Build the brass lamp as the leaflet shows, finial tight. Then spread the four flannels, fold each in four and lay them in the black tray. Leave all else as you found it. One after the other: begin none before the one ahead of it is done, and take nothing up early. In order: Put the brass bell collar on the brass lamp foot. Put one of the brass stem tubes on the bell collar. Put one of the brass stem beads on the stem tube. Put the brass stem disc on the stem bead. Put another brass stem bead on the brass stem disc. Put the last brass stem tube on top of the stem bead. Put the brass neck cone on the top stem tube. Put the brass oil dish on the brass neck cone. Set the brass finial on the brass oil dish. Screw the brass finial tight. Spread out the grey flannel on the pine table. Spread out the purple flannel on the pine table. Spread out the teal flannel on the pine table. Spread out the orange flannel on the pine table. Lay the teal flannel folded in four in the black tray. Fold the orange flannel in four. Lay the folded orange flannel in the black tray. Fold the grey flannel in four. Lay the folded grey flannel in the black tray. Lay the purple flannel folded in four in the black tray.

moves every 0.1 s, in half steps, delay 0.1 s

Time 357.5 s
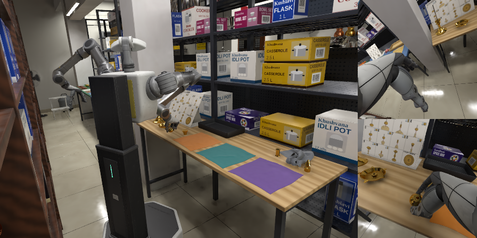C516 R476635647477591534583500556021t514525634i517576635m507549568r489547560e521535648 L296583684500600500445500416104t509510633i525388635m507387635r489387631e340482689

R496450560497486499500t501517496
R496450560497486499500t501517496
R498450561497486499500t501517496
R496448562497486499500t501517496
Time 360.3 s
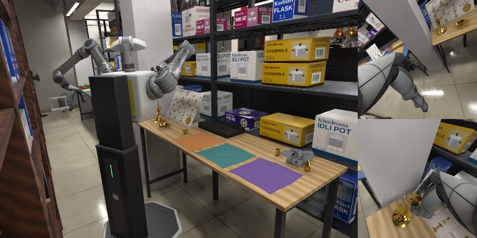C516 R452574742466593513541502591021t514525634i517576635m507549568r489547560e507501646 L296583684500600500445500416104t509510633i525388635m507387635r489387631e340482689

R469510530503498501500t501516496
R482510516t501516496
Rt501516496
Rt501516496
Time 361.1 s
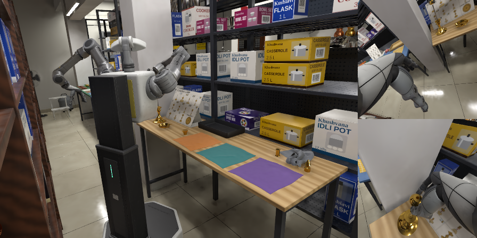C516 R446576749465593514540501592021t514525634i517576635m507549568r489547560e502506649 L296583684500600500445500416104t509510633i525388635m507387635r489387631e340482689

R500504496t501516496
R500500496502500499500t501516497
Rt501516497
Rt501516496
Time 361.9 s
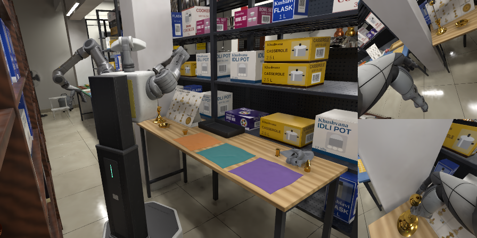C516 R446578749466593515540500592021t514525634i517576635m507549568r489547560e502506649 L296583684500600500445500416104t509510633i525388635m507387635r489387631e340482689

R500504496t501517496
R500504496t501517496
R500504496t501517496
Rt501517496
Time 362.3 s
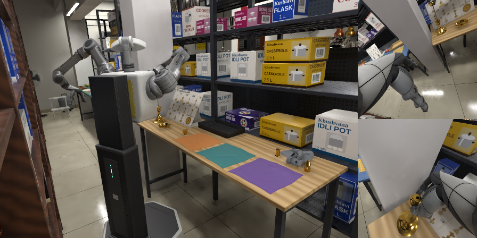C516 R446580749466593515540500592021t514525634i517576635m507549568r489547560e502507649 L296583684500600500445500416104t509510633i525388635m507387635r489387631e340482689

R502498495t501517496
Rt501517496
Rt501517496
Rt501516496
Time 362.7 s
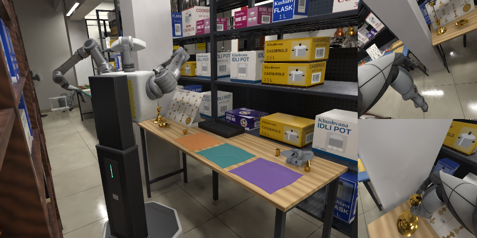C516 R446580749466593515540500592021t514525634i517576635m507549568r489547560e502507649 L296583684500600500445500416104t509510633i525388635m507387635r489387631e340482689

R500500496t501516496
R500510496t501517496
R500522496t501516496
R501534497t501516496
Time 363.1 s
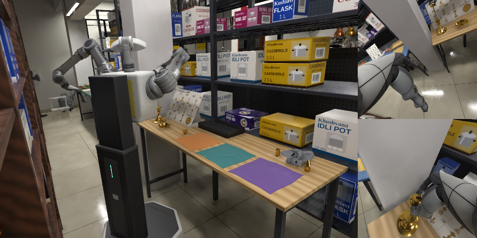C516 R446583749466593515540500592021t514525634i517576635m507549568r489547560e502508650 L296583684500600500445500416104t509510633i525388635m507387635r489387631e340482689

R501540497t501516496
R501542497t500515497i501487497
R500540496t499511498
R500540496t499510498i501492498
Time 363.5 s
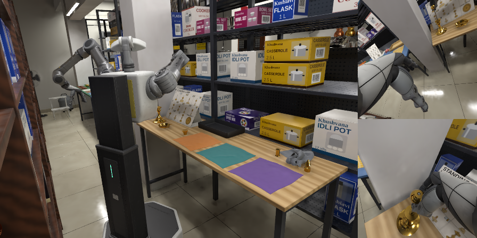C516 R446593749466593514540500592007t516535632i517566633m507549568r489547560e501513652 L296583684500600500445500416104t509510633i525388635m507387635r489387631e340482689

R500534496t499510498i501490498
R500526496t499511497
R500514496t499512497i501489497
Rt499512497
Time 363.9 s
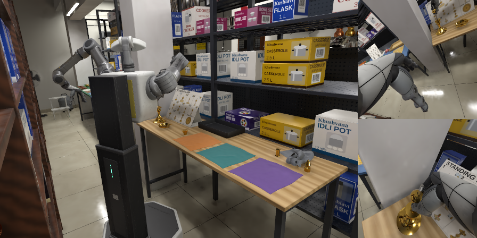C516 R446599749466593515540500592007t516535633i517566634m507549567r489547560e500517653 L296583684500600500445500416104t509510633i525388635m507387635r489387631e340482689

Rt499512497i502488497
R500496496t499512497
Rt499512497
R500500496t499513496
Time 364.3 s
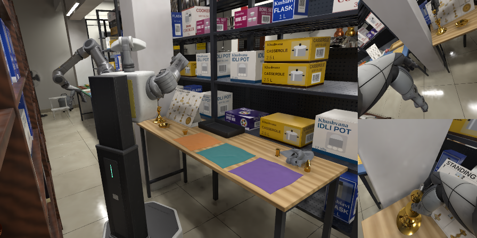C516 R446599749466593515540500592007t516534633i517565634m507549567r489547560e500517653 L296583684500600500445500416104t509510633i525388635m507387635r489387631e340482689

R500506496t499513496
R501514497t499513496
R501522497t498512497e488518507
R500528496t498512497
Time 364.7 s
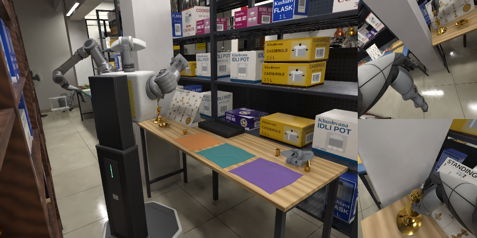C516 R446603749466593515540500592006t516535633i518565634m507549567r489547560e499519654 L296583684500600500445500416104t509510633i525388635m507387635r489387631e340482689

R500528496t498512496
R500526496t498513496
R500518496t498512496
R500508496t498512497
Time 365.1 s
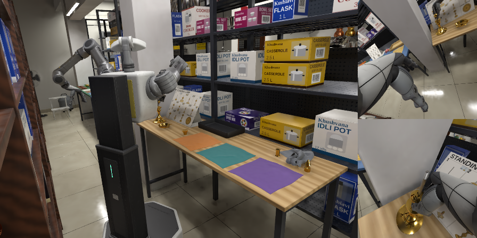C516 R446609749466593515540500592006t516535633i518565634m507549567r489547560e498522654 L296583684500600500445500416104t509510633i525388635m507387635r489387631e340482689

R500502496t498512497
Rt498512497
Rt498512496
Rt498512496
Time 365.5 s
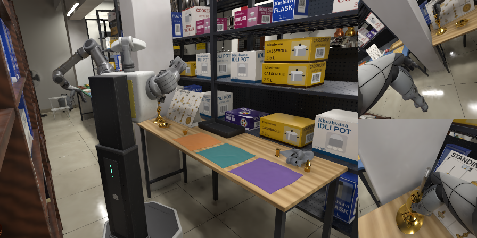C516 R446610749466593515540500592006t516535633i518565634m507549567r489547560e497522655 L296583684500600500445500416104t509510633i525388635m507387635r489387631e340482689

Rt499506498i501494498
Rt500500501i500499500
Rt500499500i500501500
hold
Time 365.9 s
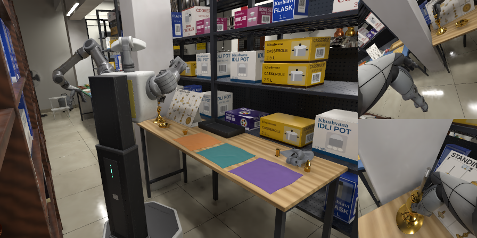C516 R446610749466593515540500592009t516532634i517567634m507549568r489547560e497522655 L296583684500600500445500416104t509510633i525388635m507387635r489387631e340482689

Rt500500499i500501500
hold
Rt499496500i500504500
Rt499490500i500511500m500499506r500498505
